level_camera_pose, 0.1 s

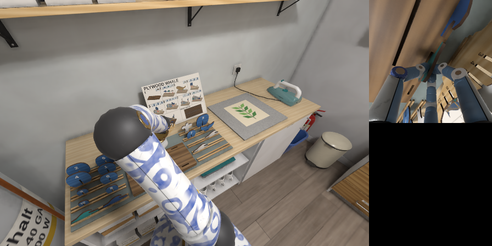R -147 652 487, -21 96 19, -46 -27 85, 0, tips 0 -10 145, 5 5 144, -5 5 145. Base. Camera 731, 0 68 74, 100 0 0
R463663372479596519454473585000t500500500i500500500m500500500 B500500500

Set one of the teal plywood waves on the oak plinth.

R463665372477596518455473585039t500531478i469480467m532479466
